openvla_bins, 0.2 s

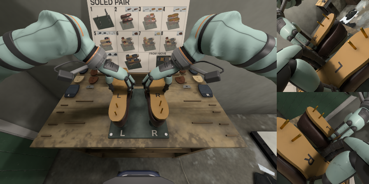R 63 -8 335, -1 61 79, -100 -2 1, 44, tips 13 9 105, 17 64 106, 3 68 106. L -61 -9 335, 1 60 80, -100 -1 2, 44, tips 12 -7 105, 17 -63 107, 3 -66 106. Base. Head 0 33. Camera 416, 0 -64 -77

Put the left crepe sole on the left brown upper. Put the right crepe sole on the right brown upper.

129 128 129 128 128 128 98 128 128 128 128 128 128 128 128 128 128 129 128 128 128 128 100 128 128 128 128 127 128 128 127 128 128 128 128 128 128
